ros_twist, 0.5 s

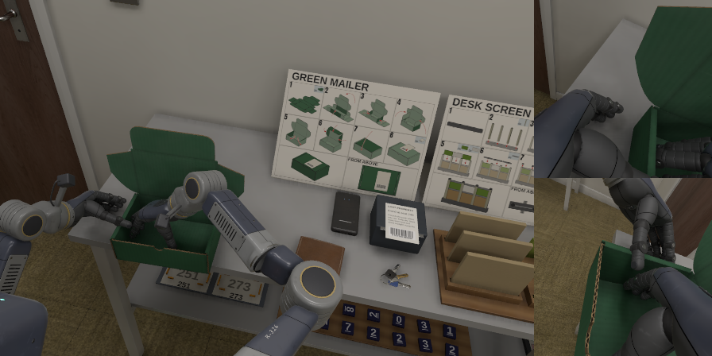R 534 6 768, -16 8 -98, 36 93 2, 96, tips 16 -12 123, 21 106 124, 3 108 125, -12 107 122, -28 105 102. L 584 100 792, 24 -75 -62, -89 -42 17, 96, tips 40 19 119, 21 -104 125, 4 -106 125, -13 -107 122, -28 -105 102. Base. Camera -58 -279 1568, 73 4 -68, 12 -99 6

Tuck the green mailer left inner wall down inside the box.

right_twist: {linear: {x: 0.001, y: -0.004, z: -0.003}, angular: {x: 0.00, y: 0.00, z: 0.00}}
right_gripper: {position: 0.089}
right_thumb: {thumb_x: 0.000, thumb_y: 0.000, thumb_z: 0.000}
right_index: {index_x: 0.000, index_y: 0.000, index_z: 0.000}
right_middle: {middle_x: 0.002, middle_y: -0.005, middle_z: 0.000}
right_ring: {ring_x: 0.000, ring_y: 0.000, ring_z: 0.000}
right_little: {little_x: 0.000, little_y: 0.000, little_z: 0.000}
left_twist: {linear: {x: 0.000, y: -0.016, z: 0.109}, angular: {x: 0.00, y: 0.00, z: 0.00}}
left_gripper: {position: 0.080}
left_thumb: {thumb_x: -0.005, thumb_y: -0.007, thumb_z: -0.002}
left_index: {index_x: 0.000, index_y: 0.000, index_z: 0.000}
left_middle: {middle_x: 0.000, middle_y: 0.000, middle_z: 0.000}
left_ring: {ring_x: 0.000, ring_y: 0.000, ring_z: 0.000}
left_little: {little_x: 0.000, little_y: 0.000, little_z: 0.000}
cmd_vel: {linear: {x: 0.000, y: 0.000}, angular: {z: 0.000}}
